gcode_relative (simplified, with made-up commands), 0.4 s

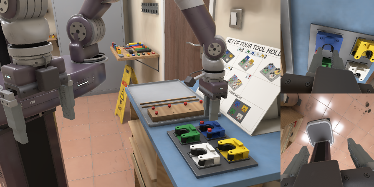R 312 -160 229, 0 0 -100, 0 -100 0, 94. L 466 323 81, 1 1 -100, 76 -65 0, 24. Base. Camera 705 -377 444, -56 74 -37, 81 59 -4

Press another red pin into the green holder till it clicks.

T1 G91 G1 X0.0 Y0.8 Z0.1
T2 G91 G1 X-38.1 Y84.8 Z4.1 A-0.3 B-0.2 C0.5 S24.4
